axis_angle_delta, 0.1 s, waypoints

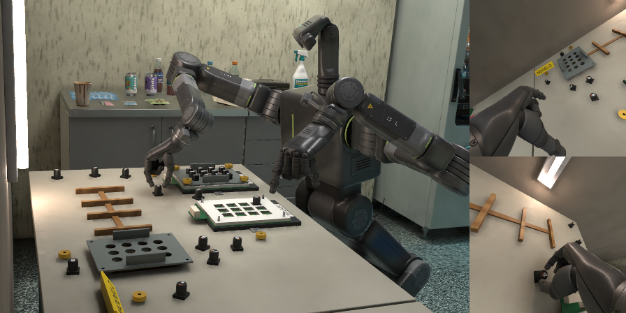R 494 -185 37, 0 0 -100, 77 -64 0, 11, tips 15 28 124, 15 65 125, 7 44 74, -10 40 66, -21 39 60. L 452 369 187, 0 0 -100, -100 0 0, 72, tips 15 12 123, 16 -105 124, 7 -44 75, -10 -40 66, -22 -39 60. Base. Camera 1280 1332 568, -55 -80 -25, -83 55 6

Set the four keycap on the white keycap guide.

right position: 0.0 -0.1 -1.0; rotation: -0.11 -0.06 0.99 0.4; gripper: 0.5; thumb: 0.0 0.4 -0.1; index: 0.1 -0.4 -0.1; middle: 0.0 0.0 0.0; ring: 0.0 -0.1 -0.1; little: 0.1 0.0 -0.1
left position: 0.0 0.0 0.0; gripper: 7.2; thumb: 0.0 0.0 0.0; middle: 0.0 0.0 0.0; ring: 0.0 0.0 0.0; little: 0.1 0.1 0.0
base: 0.0 -0.1 0.0
